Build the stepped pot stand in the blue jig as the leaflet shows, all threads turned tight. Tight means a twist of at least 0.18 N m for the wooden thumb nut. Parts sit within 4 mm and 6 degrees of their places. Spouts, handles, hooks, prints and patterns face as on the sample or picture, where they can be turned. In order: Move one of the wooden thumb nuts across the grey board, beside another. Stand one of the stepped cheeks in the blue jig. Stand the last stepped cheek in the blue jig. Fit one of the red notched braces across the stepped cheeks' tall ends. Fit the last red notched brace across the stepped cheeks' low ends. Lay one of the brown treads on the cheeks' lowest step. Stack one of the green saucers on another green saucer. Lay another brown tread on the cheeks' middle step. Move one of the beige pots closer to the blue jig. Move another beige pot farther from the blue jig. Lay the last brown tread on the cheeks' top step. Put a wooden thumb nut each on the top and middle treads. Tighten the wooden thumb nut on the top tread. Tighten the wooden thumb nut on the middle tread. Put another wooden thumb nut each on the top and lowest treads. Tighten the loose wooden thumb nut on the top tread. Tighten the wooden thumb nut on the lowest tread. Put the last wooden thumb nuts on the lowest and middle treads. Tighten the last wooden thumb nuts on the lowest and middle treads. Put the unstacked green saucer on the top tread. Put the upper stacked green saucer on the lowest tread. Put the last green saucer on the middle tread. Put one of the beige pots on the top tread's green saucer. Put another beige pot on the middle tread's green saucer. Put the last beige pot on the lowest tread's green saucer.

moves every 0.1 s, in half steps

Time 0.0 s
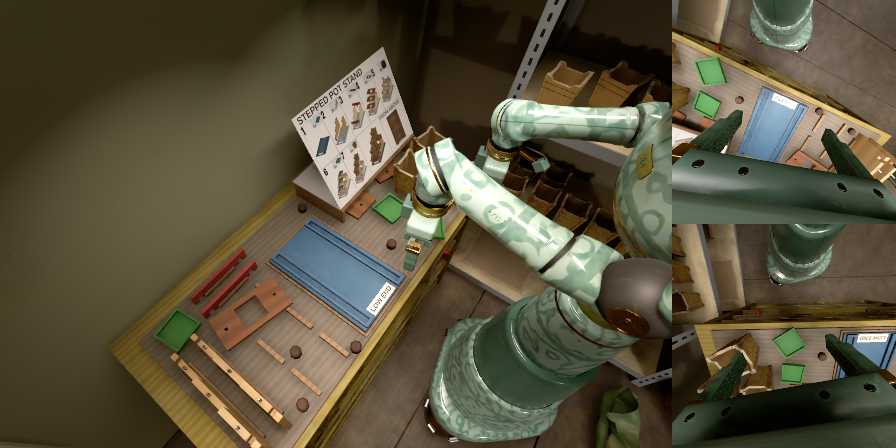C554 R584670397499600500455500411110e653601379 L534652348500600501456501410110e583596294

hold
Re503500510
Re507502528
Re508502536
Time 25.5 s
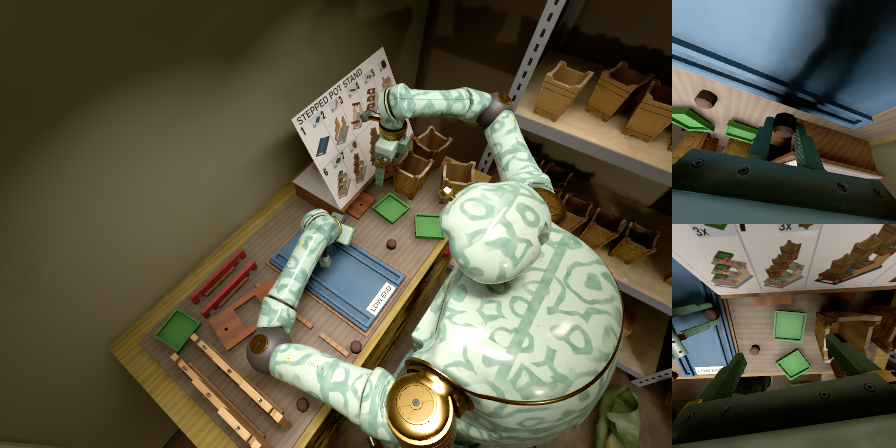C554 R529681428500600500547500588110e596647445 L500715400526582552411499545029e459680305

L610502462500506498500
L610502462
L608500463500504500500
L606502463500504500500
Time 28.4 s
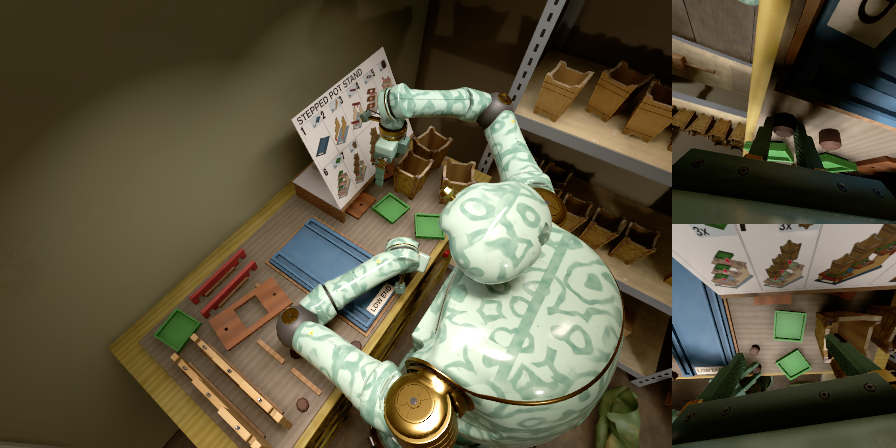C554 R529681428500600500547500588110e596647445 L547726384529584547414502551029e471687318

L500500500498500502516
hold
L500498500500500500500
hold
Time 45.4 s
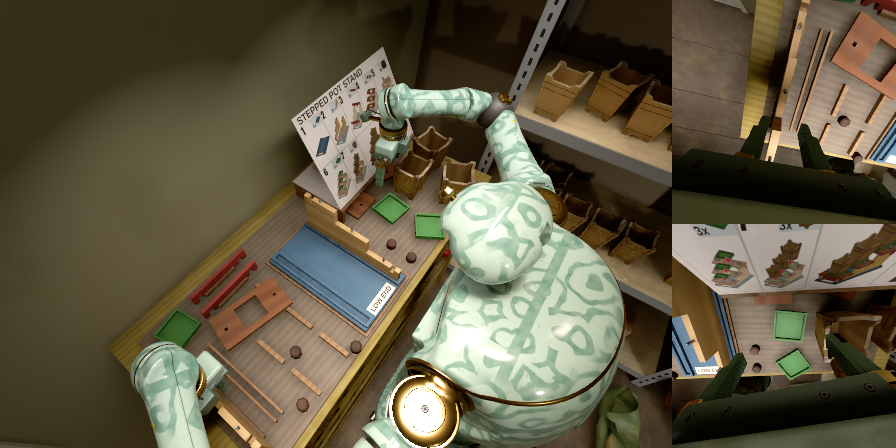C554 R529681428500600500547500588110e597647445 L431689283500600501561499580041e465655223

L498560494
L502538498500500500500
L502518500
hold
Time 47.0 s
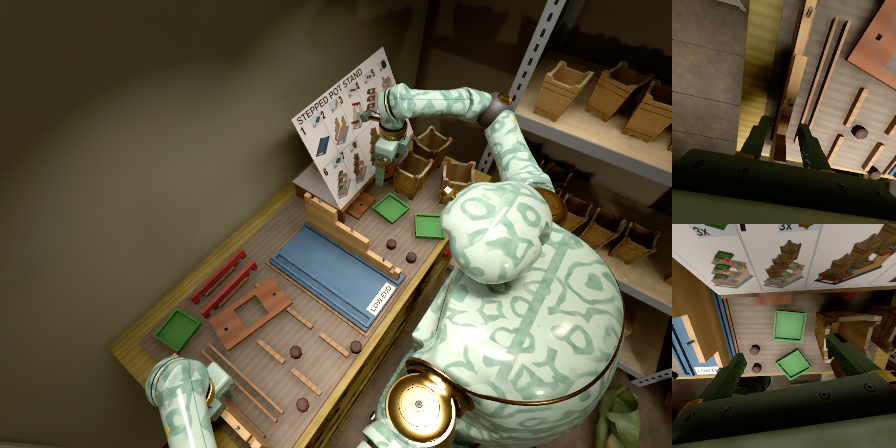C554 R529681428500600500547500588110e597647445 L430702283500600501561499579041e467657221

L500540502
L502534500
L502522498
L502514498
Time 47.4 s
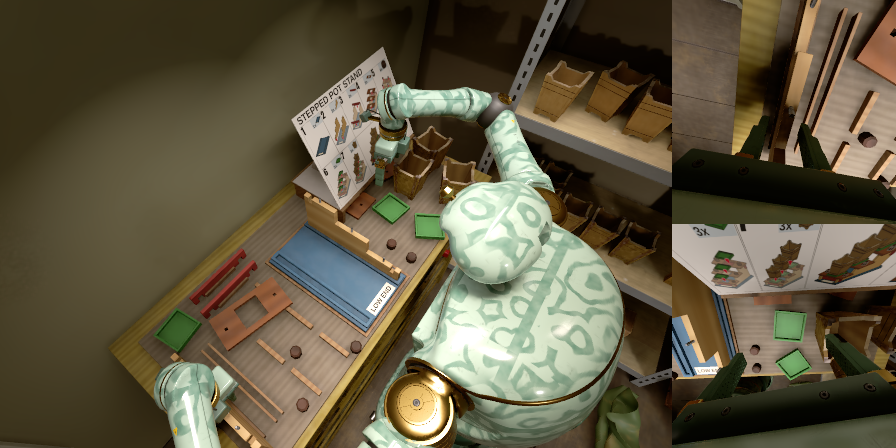C554 R529681428500600500547500588110e597647445 L430709283500600501561499579041e467658220

hold
hold
L500498500
L500498500500500500460
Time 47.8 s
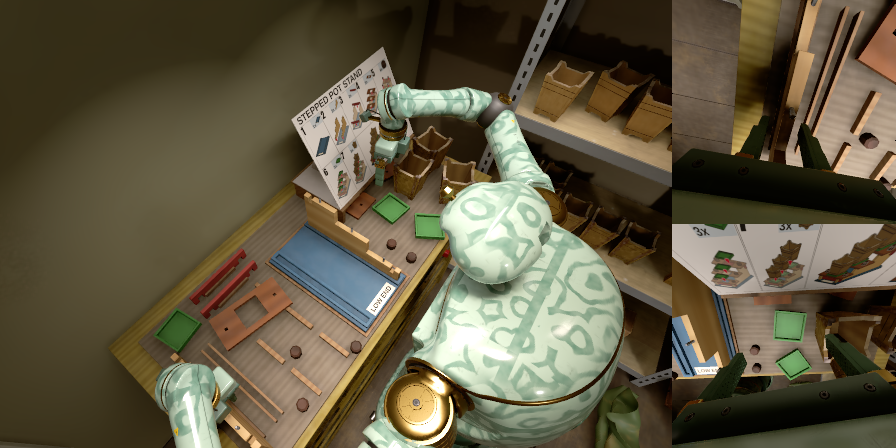C554 R529681428500600500547500588110e597647445 L430709283500600501561499579040e467659220

hold
hold
hold
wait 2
L500490500
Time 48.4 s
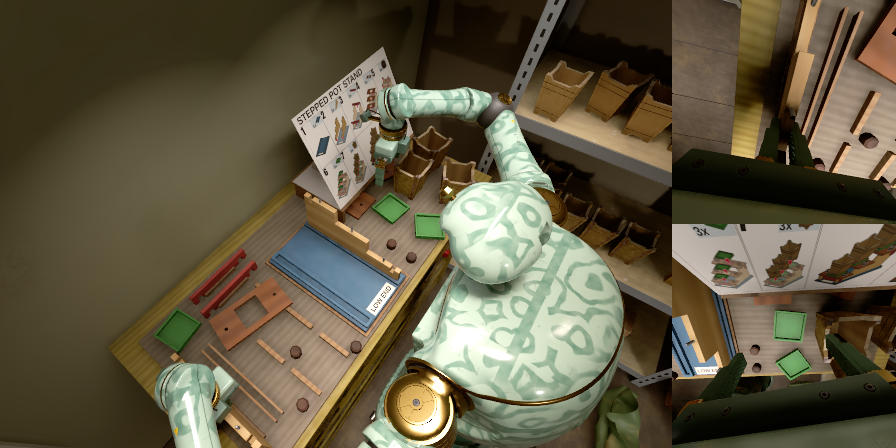C554 R529681428500600500547500588110e597647445 L430709283500600501561499579014e467659220

L500480500
L502468500
L504460504500496500500
L513456523500482500500
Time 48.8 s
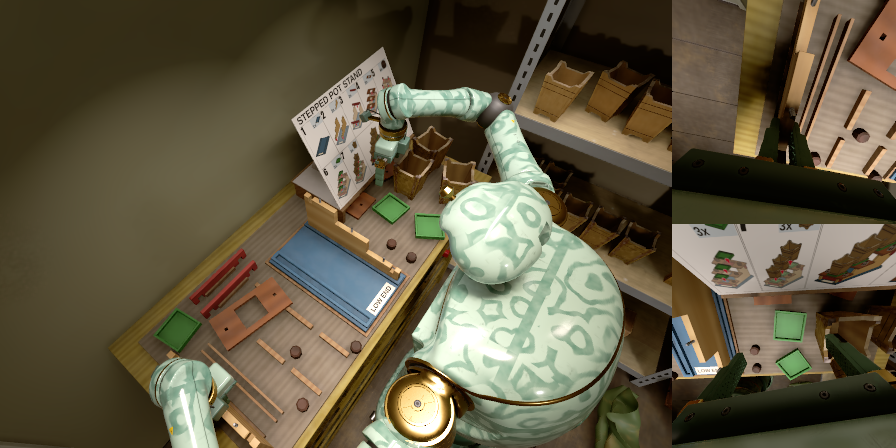C554 R529681428500600500547500588110e597647445 L430703284500600501559499581014e467658221

L524462543500466500500
L527476553500452500500
L527486553500444500500
L527492551500442500500
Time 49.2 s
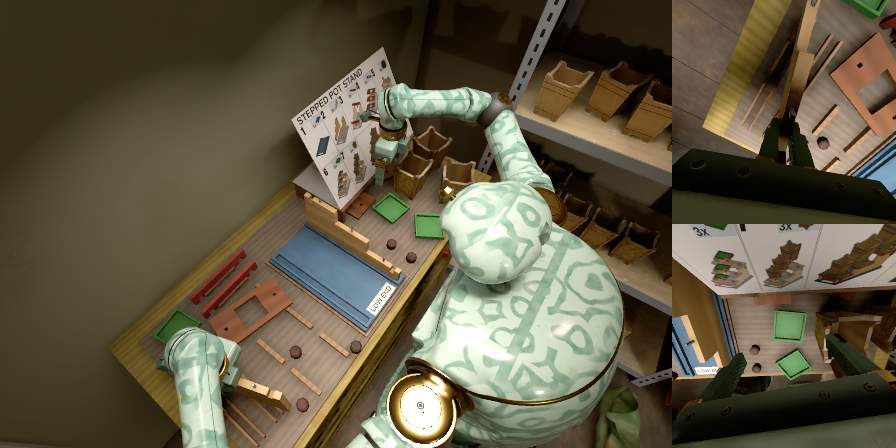C554 R529681428500600500547500588110e597647445 L436698295500600501526499597014e462658227

L529494552502440500500
L529496552502440500500
L529496552500438500500
L527494551500440500500
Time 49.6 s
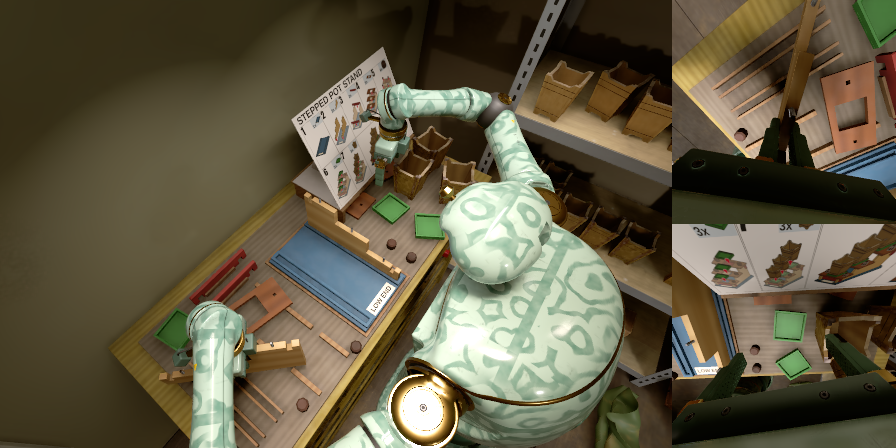C554 R529681428500600500547500588110e597647445 L442698306500600501482499598014e457658235

L527494551500440500500
L529496552502440500500
L529496552502440500500
L528494549500440500500
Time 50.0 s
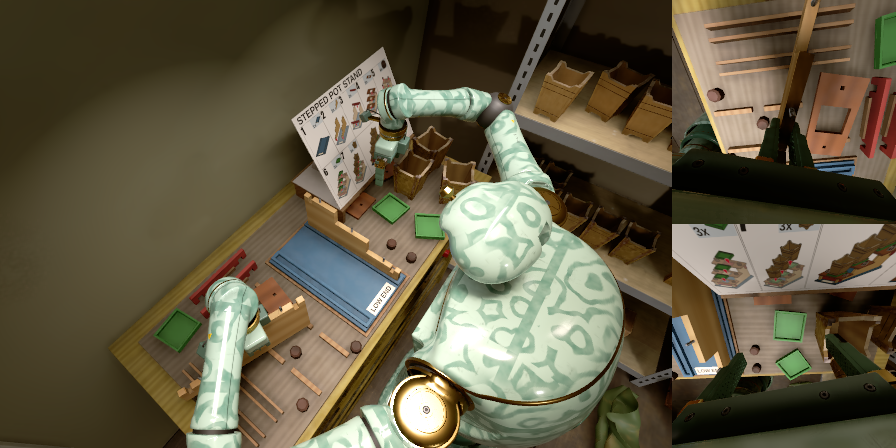C554 R529681428500600500547500588110e597647445 L448698317500600501441499581014e453655244

L527494551500440500500
L527496551502440500500
L529496552502440500500
L528494549500440500500
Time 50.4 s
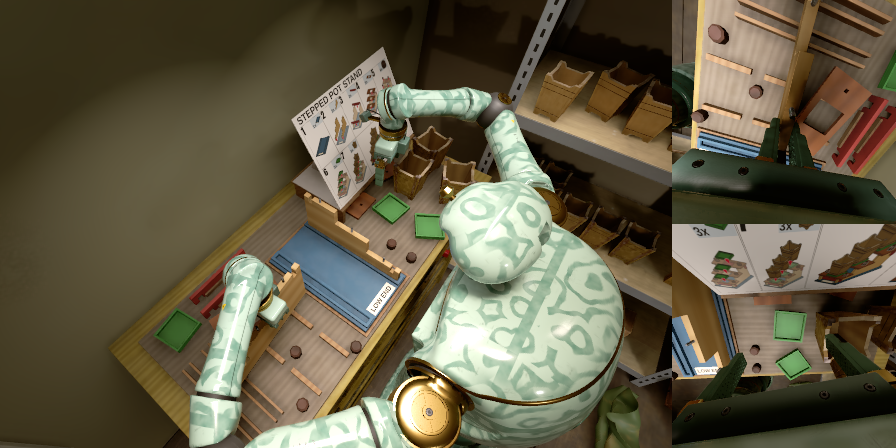C554 R529681428500600500547500588110e597647445 L453697328500600501412499548014e450652254

L528494549500440500500
L529494552502440500500
L529494552502440500500
L527494551502440500500
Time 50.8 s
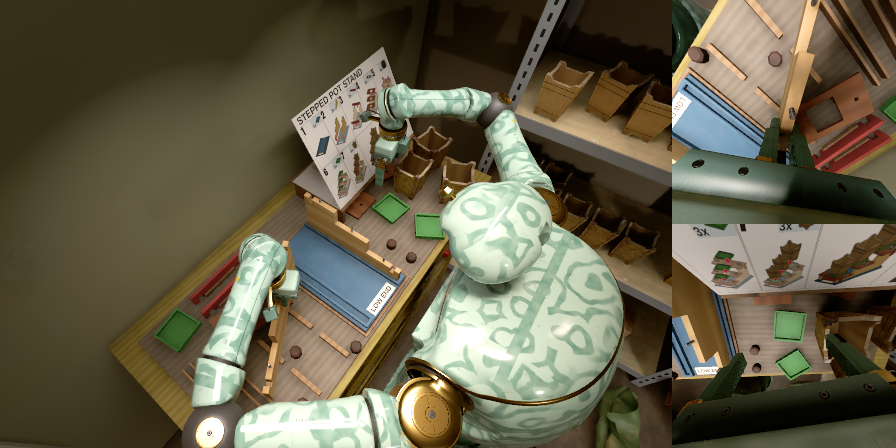C554 R529681428500600500547500588110e597647445 L459696339500600501400500505014e449647266

L527494551500440500500
L529494552500438500500
L529494552502440500500
L529494552502440500500
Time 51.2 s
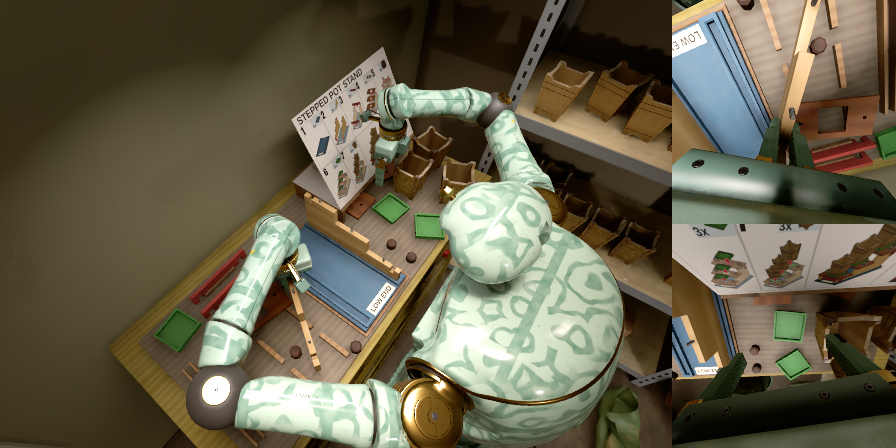C554 R529681428500600500547500588110e597647445 L465696350500600501408500461014e450641277

L527494551502440500500
L527496551500440500500
L529502552500444500500
L526512547502458500500
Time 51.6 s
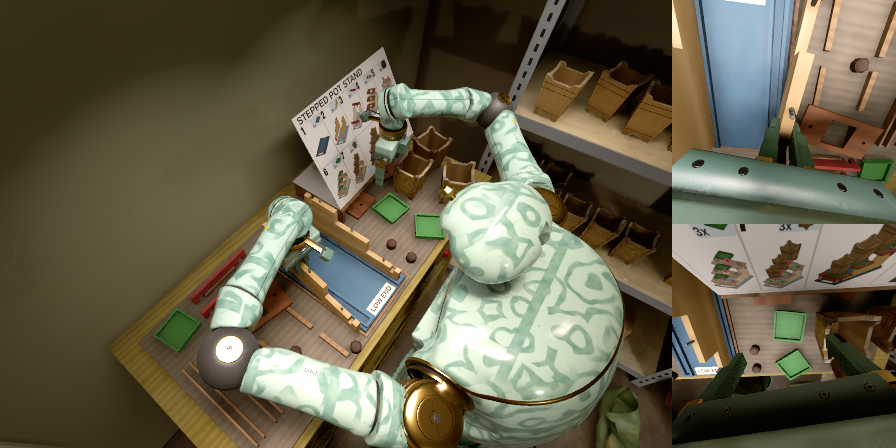C554 R529681428500600500547500588110e597647445 L471696361500600501432501427014e453635289

L522524539502472500500
L513522523
L506512506
L502502498500500500500
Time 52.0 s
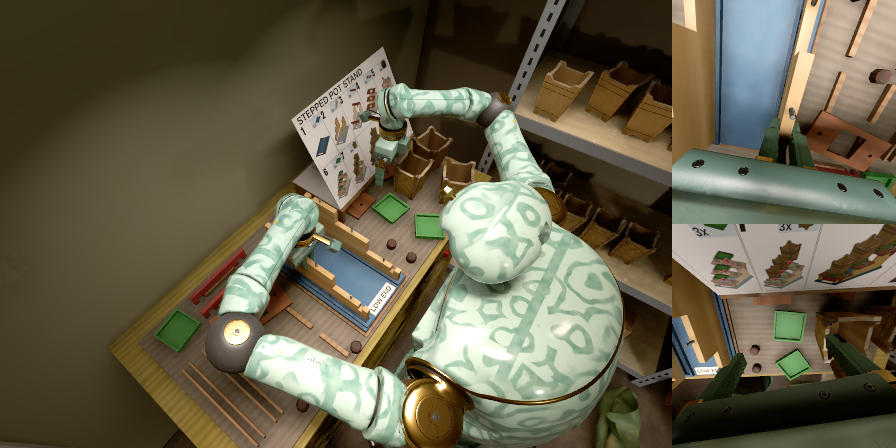C554 R529681428500600500547500588110e597647445 L473700366500600501439501421014e454637296

L502500498
hold
hold
hold
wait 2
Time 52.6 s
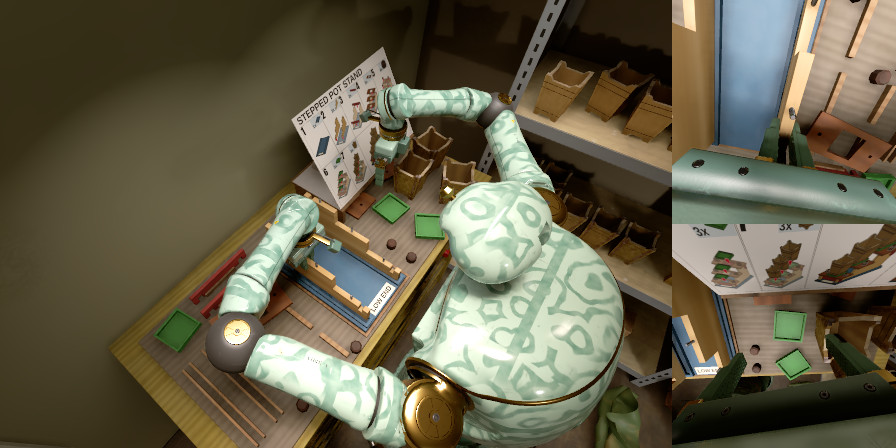C554 R529681428500600500547500588110e597647445 L473701365500600501439501421014e454637296

L500498498502500500500
L500500498504500500500
L498502498506500500500
L498502500506500502500
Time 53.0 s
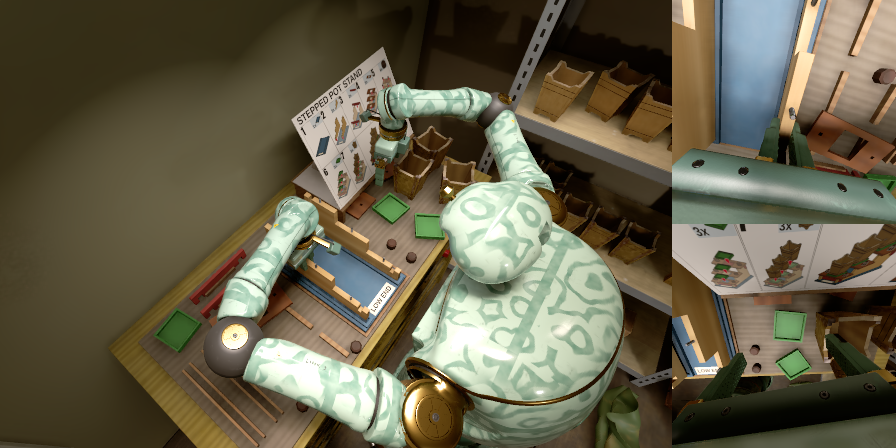C554 R529681428500600500547500588110e597647445 L473701365500600504439503421014e454638294

L500502500506500502500
L500502500504500500500
L500504498
L500504498
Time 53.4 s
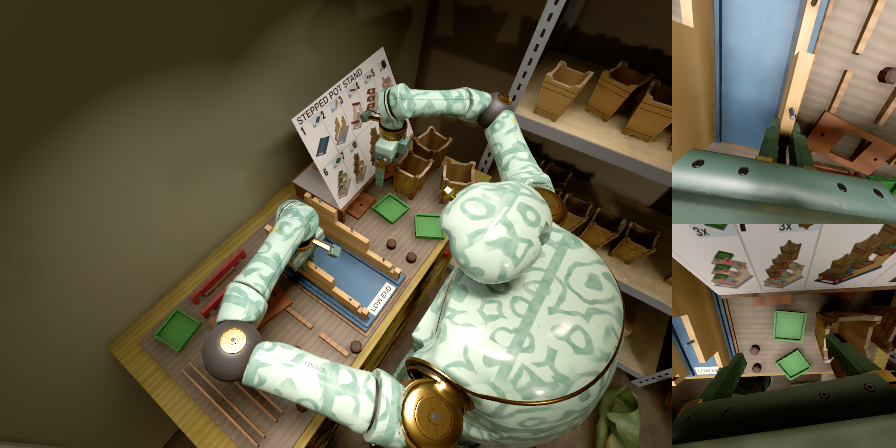C554 R529681428500600500547500588110e597647445 L472702365500600506439505421014e453639293

L500504496
L500502496
L500500494
L502500494500500502500
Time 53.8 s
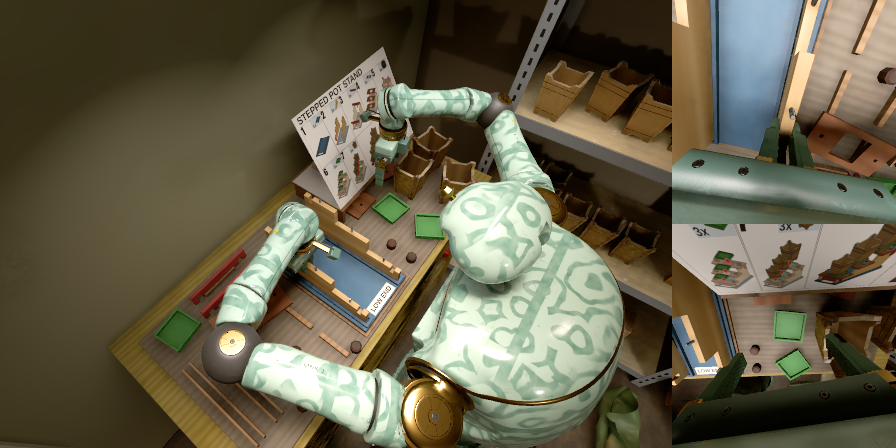C554 R529681428500600500547500588110e597647445 L472703365500600506439505421014e453639292

L506500496498500504500
L508500498
L506502500496500502500
L504506502496500500500
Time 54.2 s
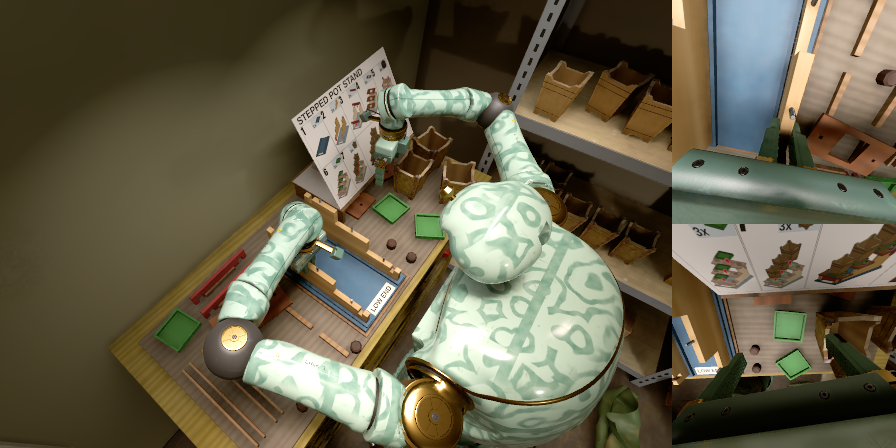C554 R529681428500600500547500588110e597647445 L473704365498600504439502421014e453639294

L502508502494500498500
L500508502
L500506500498500498500
L500504500498500498500
